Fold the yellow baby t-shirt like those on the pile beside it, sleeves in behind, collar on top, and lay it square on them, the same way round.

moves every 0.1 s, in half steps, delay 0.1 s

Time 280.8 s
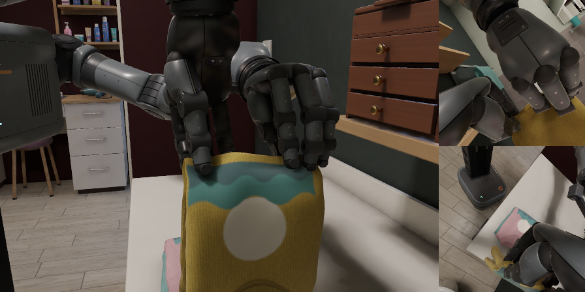C514 R497523324514582445489557582002t514536624i524553625m506555625r487548621e417495303 L518523326512577438475563573000t517463623i524447626m506447627r487453621e467520453

R502512486 L506514488499500498500
R501514489 L507516492
R501520492 L505518493
R501524492 L506522495
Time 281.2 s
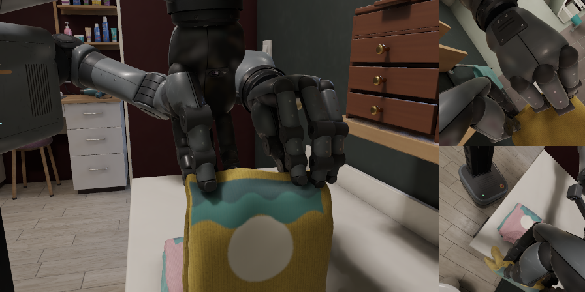C514 R498525321514582445489557582002t514536624i524553625m506555625r487548621e416496303 L518525324513577437476564573000t517463623i524447626m506447627r487453621e467520450

R501524494 L505526496
R499522496 L504526499
R499516498 L503516500
L502506503
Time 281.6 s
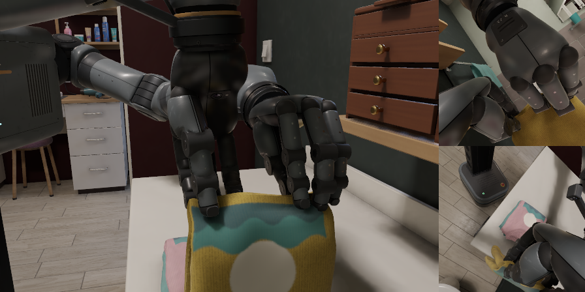C514 R498531319514582445489557582002t514536624i524553625m506555625r487548621e415498303 L519531322513577437476564573000t517463623i524447626m506447627r487453621e465521448

hold
hold
hold
hold
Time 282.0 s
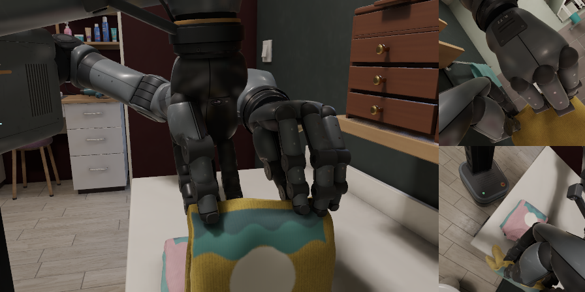C514 R498531319514582445489557582002t514536624i524553625m506555625r487548621e415498303 L519531322513577437476564573000t517463623i524447626m506447627r487453621e465521448

hold
hold
hold
hold
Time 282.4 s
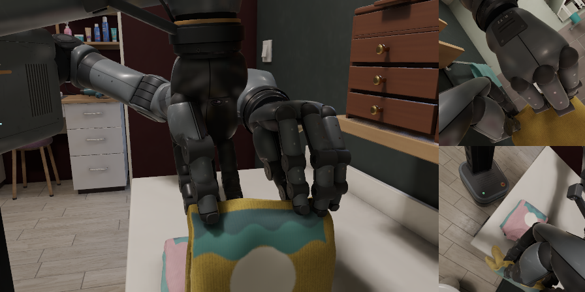C514 R498531319514582445489557582002t514536624i524553625m506555625r487548621e415498303 L519531322513577437476564573000t517463623i524447626m506447627r487453621e465521448

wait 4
R498504507 L502504509
R499508511 L501508514
R498508514 L501510517
R497508515 L501510517
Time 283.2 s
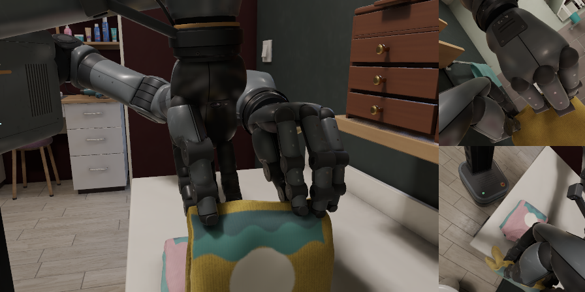C514 R498532320514582445489557582002t514536624i524553625m506555625r487548621e415498303 L519532323513576437476564573000t517463623i524447626m506447627r487453621e465523450

R495508517 L499510518
R497506518 L501508520
R495504519e503494500 L500506523
R495504522 L499504524
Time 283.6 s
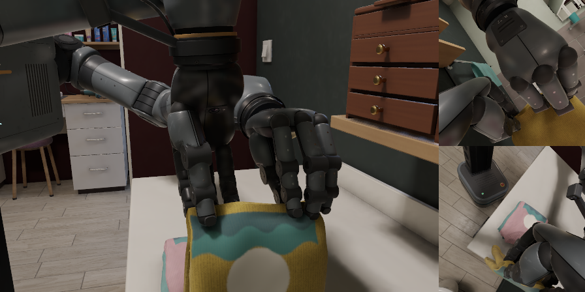C514 R497533323514582445489557581002t514536624i524553625m506555625r487548621e416499303 L518534326513576437476564573000t517463623i524447626m506447627r487453621e465525453

R493502523 L497504525
R493502526 L497502528
R494502528 L497502531
R494502531 L497504531
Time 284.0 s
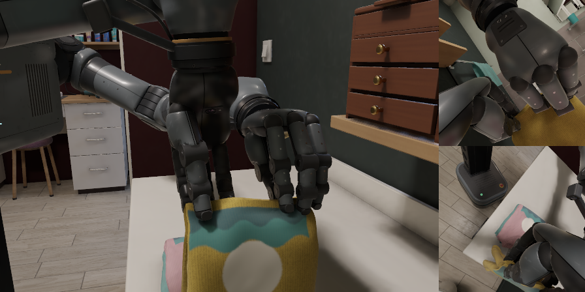C514 R496534328514582445489557581002t514536624i524553625m506555625r487548621e416498303 L517534331513576437476564573000t517463623i524447626m506447627r487453621e466528458

R492502532 L496504534
R492504532 L495504535
R492504535 L495504535
R490504536 L496504537503500500500
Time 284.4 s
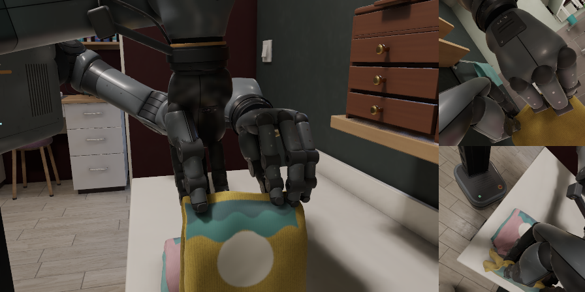C514 R495535335514582445489557581002t514536624i524553625m506555625r487548621e417499304 L515535338513576437476564573000t517463623i524447626m506447627r487453621e465533466

R490504536 L494506538
R492506537 L493508539503500500500
R492508537 L494512538
R492512537 L494512538501500502500
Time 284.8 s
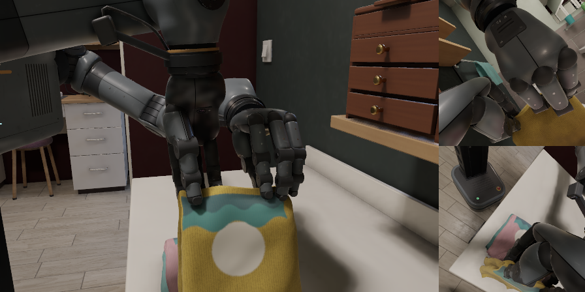C514 R493536342514582444489557581002t514536624i524553625m506555625r487548621e419500304 L514536344513577438475563574000t517463623i524447626m506447627r487453621e465535472

R490514536 L494516538501500502500
R490516536503500500500 L494518538
R492518535 L493518536503500500500
R492520535503500500500 L493520533504500502500
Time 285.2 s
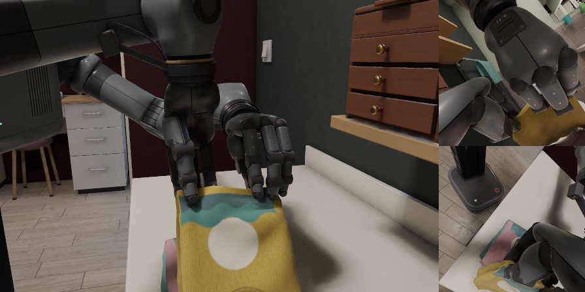C514 R492539349514582445489557582002t514536624i524553625m506555625r487548621e421502305 L513539352513578439475562574000t517463623i524447626m506447627r487453621e463538479

R492520532503500500500 L495520532504500502500
R491520530503500500500 L494522531504500502500
R492520529503500500500 L495522529504502502500
R493520526503500500500 L494520528506502501500
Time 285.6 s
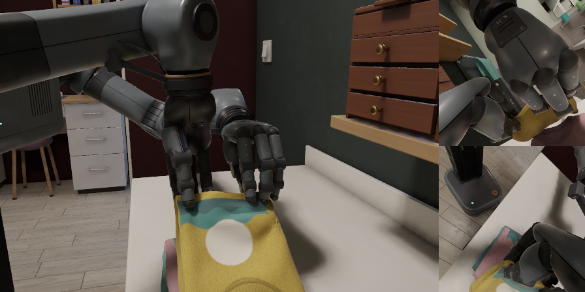C514 R490544356514583447488555583002t514536624i524553625m506555625r487548621e423506307 L511544359512580441474560576000t517463623i524447626m506447627r487453621e461540486

R494520525503500500500 L496520527506500501500
R493520523504500499500 L496520524504500502500
R493518521506500501500 L496518521504500502500
R495518519 L497518518504500502500
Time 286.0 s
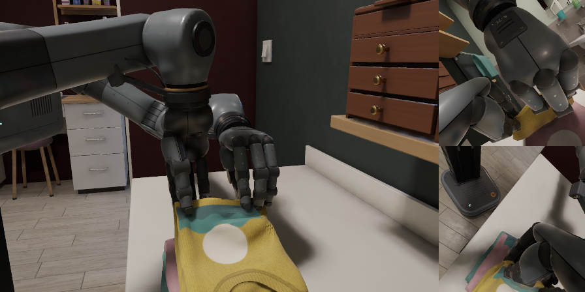C514 R489549361514585449488553584002t514536624i524553625m506555625r487548621e423508308 L510549364511582444474557578000t517464623i524447626m506447627r487453621e460541490

R495516519503500500500 L498518517504500502500
R495516517503500500500 L498516517504500502500e501494517
R496514514503500500500 L497514515504500502500
R496514514503500500500 L497514512
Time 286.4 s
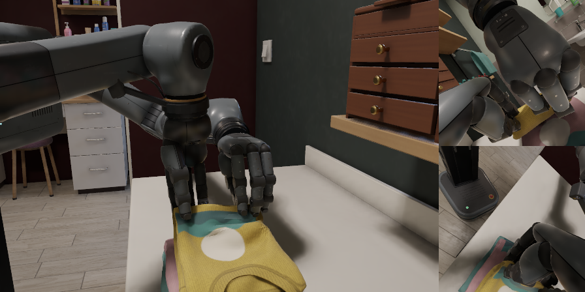C514 R488552364513586450488551585002t514536624i524553625m506555625r487548621e424510308 L509552367510583446474555579000t517464623i524447626m506447627r487453621e460541492

R496514514503500500500 L498514514503500500500
R497512512503500500500 L498514514506500501500
R497512512503500500500 L499512511
R496512511503500500500 L499512508503502500500
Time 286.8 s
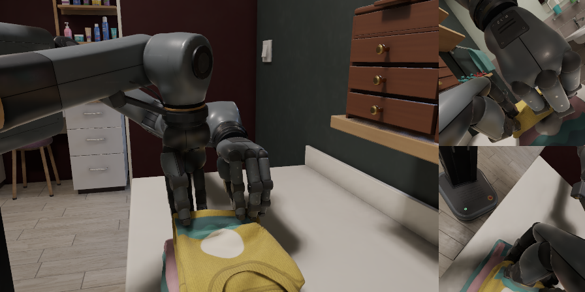C514 R488555366513587452487550586002t514536624i524553625m506555625r487548621e424511309 L509555369510585448473553581000t517464623i524447626m506447627r487453621e459541494

hold
L501502504
hold
R498500501
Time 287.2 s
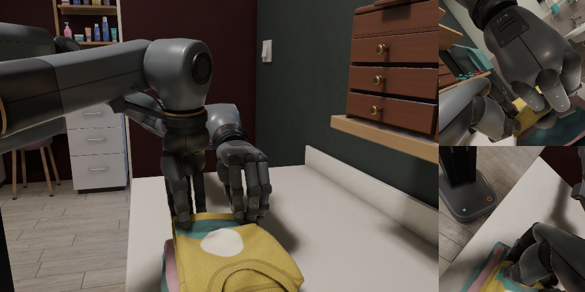C514 R487556367513587453487549586002t514536624i524553625m506555625r487548621e424512309 L508557370509585449474552582000t517464623i524447626m506447627r487453621e459540495

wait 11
R497500502 L498500504
R495500504 L495500504
R494500505 L494502505
R492502506 L495502507
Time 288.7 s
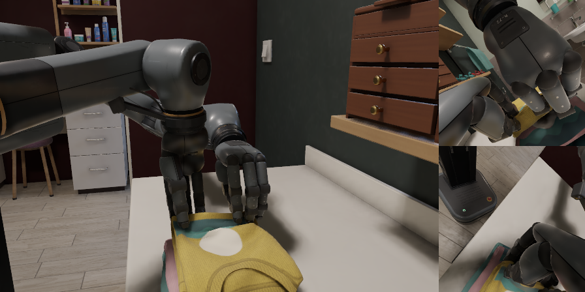C514 R487556368513587453487549586002t514536624i524553625m506555625r487548621e424512309 L508557371509585449474552582000t517464623i524447626m506447627r487453621e459541496

R491504507 L493504508
R491506507 L492506506
R491508507 L492508506
R491508507 L492510506
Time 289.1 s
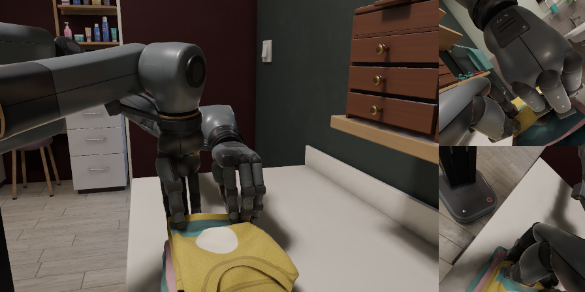C514 R485558369513587453487549586002t514536624i524553625m506555625r487548621e424513309 L506558372509585449474552582000t517464623i524447626m506447627r487453621e458542497

R492510509 L493512508
R495510509 L496510508
R496508508 L498510507
R497508505 L498510507
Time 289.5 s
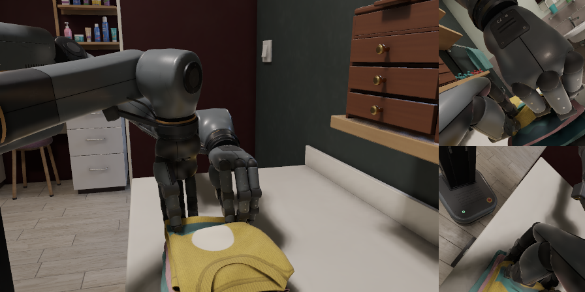C514 R484560371513587453487549586002t514536624i524553625m506555625r487548621e424514309 L505560373509585449474552581000t517464623i524447626m506447627r487453621e456543499

R498506504 L498510507
R498506504 L499510506
hold
hold
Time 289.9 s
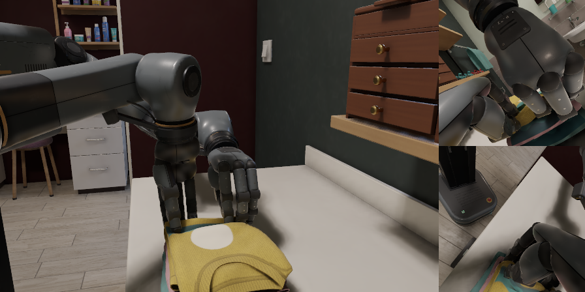C514 R484561372513587453487549586002t514536624i524553625m506556625r487548621e424515309 L505560374510585448474552581001t517464623i524447626m506446627r487453621e456543500

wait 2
R501498502503500500500 L501504502504500502500
R503494500506500501500 L501502502505500503500
R503494500 L504500502508500504500
R503494500506500501500e498492497 L504498502510500503500
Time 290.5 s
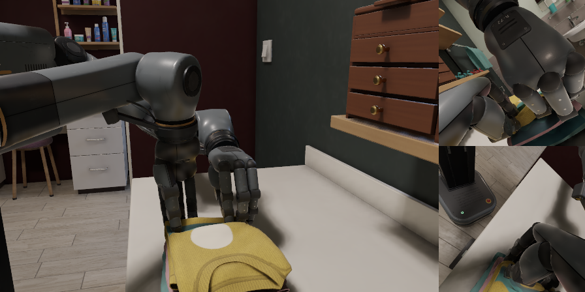C514 R484560372513588455487547587002t514536624i524553625m506556625r487548621e424515309 L505560374509586450474550582001t517464623i524447626m506447627r487453621e457542499

R504496502507500499500 L504500502510500503500
R503498500508500501500 L504502502508500504500
L501502502507500502500
hold
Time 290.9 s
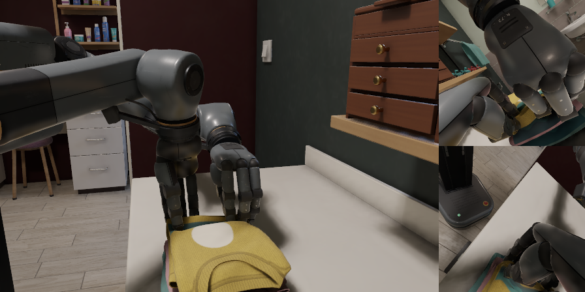C514 R484560372512590459486543589002t514536624i524553625m506556625r487548621e423514308 L505560375507589455473545585000t517464623i524447626m506447627r487453621e458540498

hold
hold
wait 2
R500500500503500500500t508539480i498479489m500490494r500498498 L501502502505500503500t505465483i498524488m500514492r500497500
R500498503508500501500t504518492i500495496m500501498r499508500 L502500503511502504500t502484493i500505497m500500496r499492500
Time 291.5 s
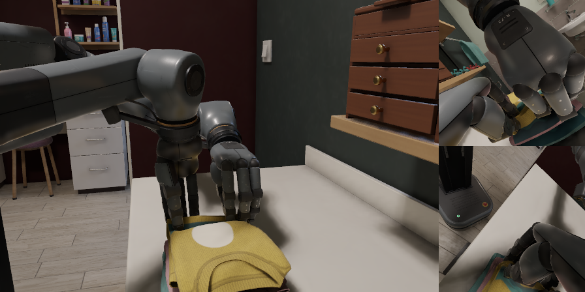C514 R484560372512591460486542590002t514536624i524553625m506556625r487548621e423514308 L505560375507590457473544586001t517464623i524447626m506447627r487453621e459539498

R500496503511500501500t503494499i501512500m500512500r499517501 L501500504514502504500t500507500i501488500m500487498r498482501
R500496503512500503500t502486500i502516500m500513500r498518500 L500498503514500504500t500514500i502483500m500487499r498481500
R498498507512500503500t502483500i502516499m500512500r499513499 L498496504514500504500t500516501i502482499m500485499
R498496507514500502500t501489500i501509499m500506500r499509500 L497494505514502504500i501490498m500491499r499492499
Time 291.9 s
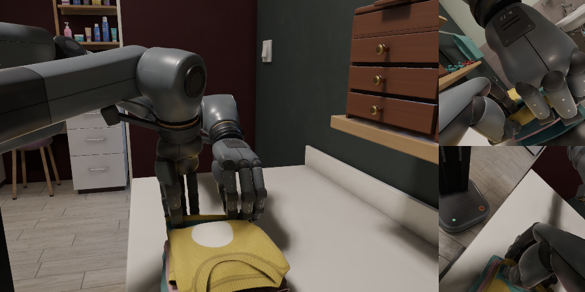C514 R484559373511593466486535593016t516532623i525563625m506566624r486563621e421514308 L506560376504593464472535589016t517469623i525437626m506436625r486437622e461536497

R498498507514500502500t500497500i500502500m500501500r500504500 L498496507514502504500t500503500i500498499m500496500
R498500507512500503500 L499498506512502503500m500500501
R498500507512500503500 L498500507512502503500t500499500
R499500508514498502500 L496498508514500504500i500501500m500501500
